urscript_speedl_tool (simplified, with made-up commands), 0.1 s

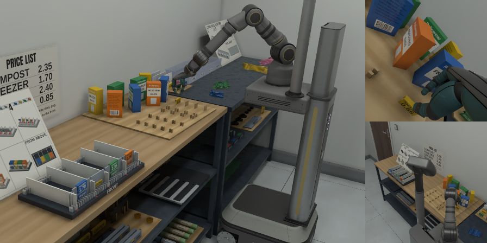R 20 682 2155, 0 100 0, -87 0 49, 9, tips 13 24 104, 13 55 105, 5 37 62. Base. Camera 757, 2 36 93, 100 -6 0

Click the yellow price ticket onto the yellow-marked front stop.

speedl(in_tool([0.000, 0.000, 0.000, 0.00, 0.00, 0.00]), a=5)
rq_move(225)
set_thumb([0.000, 0.000, 0.000])
set_index([0.000, 0.000, 0.000])
set_middle([0.000, 0.000, 0.000])
set_base([-0.001, -0.034, 0.00])
